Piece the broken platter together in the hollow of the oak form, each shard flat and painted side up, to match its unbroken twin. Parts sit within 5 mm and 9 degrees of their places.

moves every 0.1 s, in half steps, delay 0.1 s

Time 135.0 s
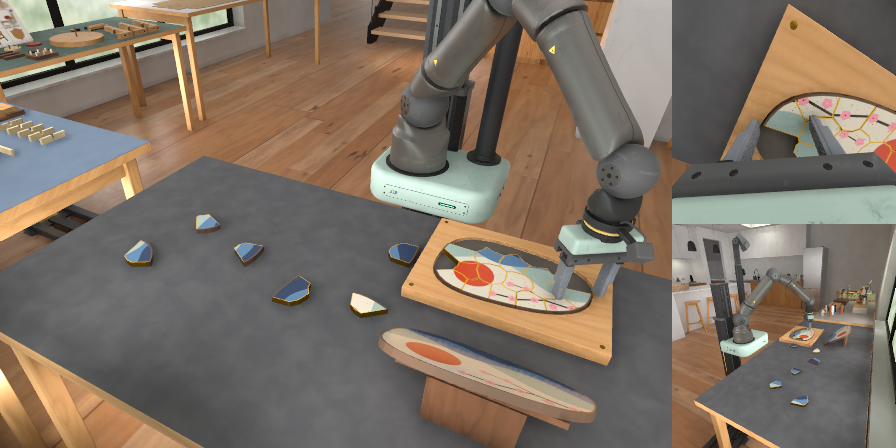C534 R604632396500600500400500490062e576522465

R500494500
R500482500
R490472499
R471464499500502500500
R441466496500506500504
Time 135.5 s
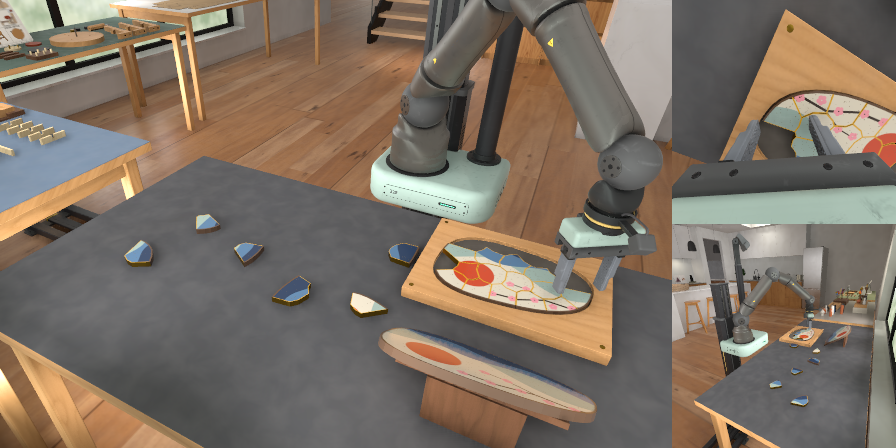C534 R601627395500600500400500491062e574519467

R411474496500508500500
R388484493500508500505
R379492494500508500500
R376496493501508502505
R374498493501510502500
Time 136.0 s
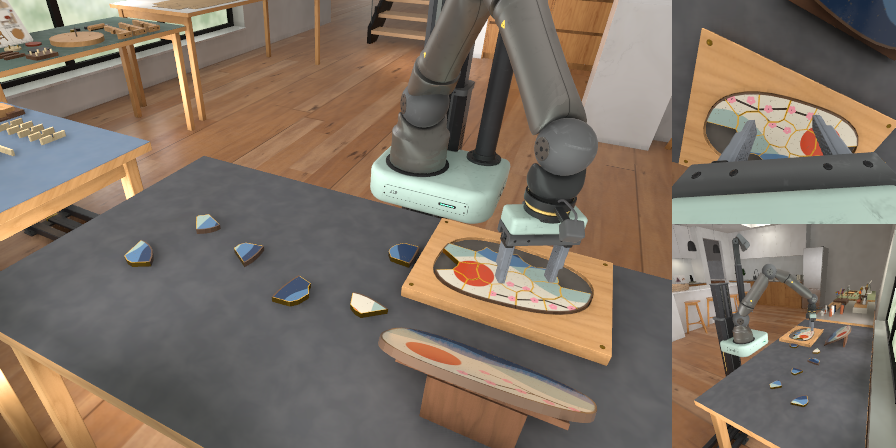C534 R572623394500600500400500498077e562515470

R372500494500510500505
R375502494500510500500
R376502493500508500500
R374504493500508500500
R376508493500510500500
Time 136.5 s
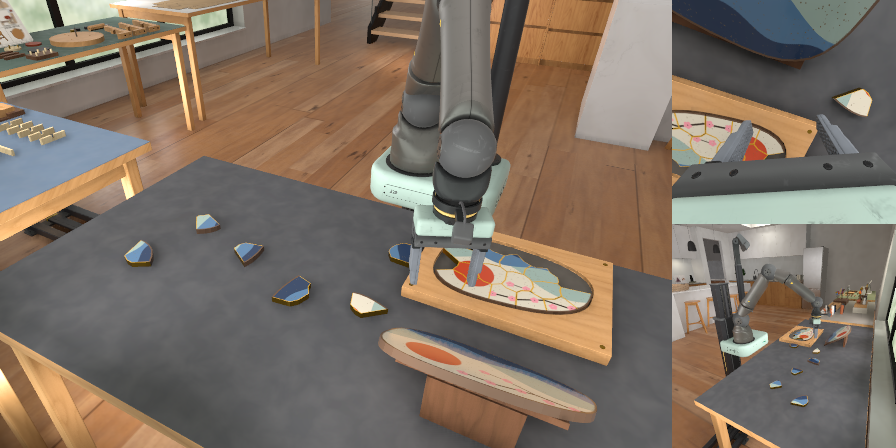C534 R540623392500600500400500506082e551516469

R384516494500510500500
R405526494
R437536496499504503500
R468532498
R488516500500502500500
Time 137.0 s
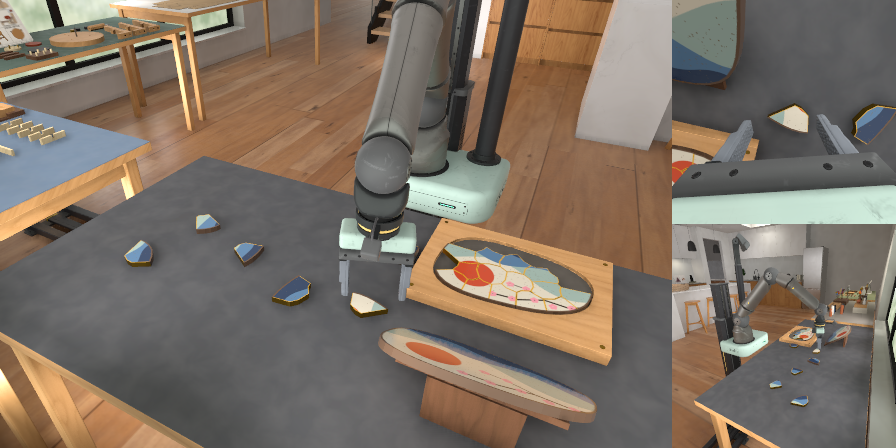C534 R516629391500600500401500513082e540521464

hold
hold
hold
hold
R502516499
